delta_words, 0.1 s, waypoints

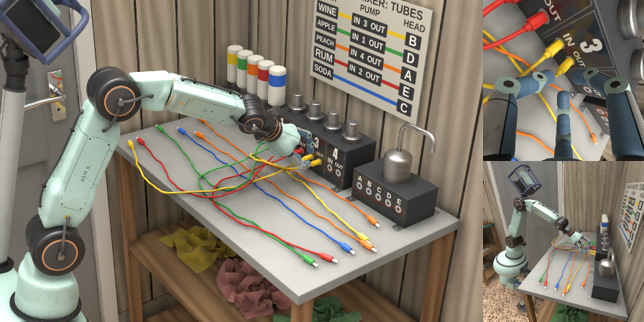R 181 896 1678, 59 68 43, 78 -36 -52, 26, tips 0 -21 147, 18 10 146, -18 10 146. Base. Camera 975, 1 48 88, 100 -1 0

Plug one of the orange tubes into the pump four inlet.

R left 6 up 15 near 16 tipaway 0 open 1t500500499i500500500m500500500 B500500500
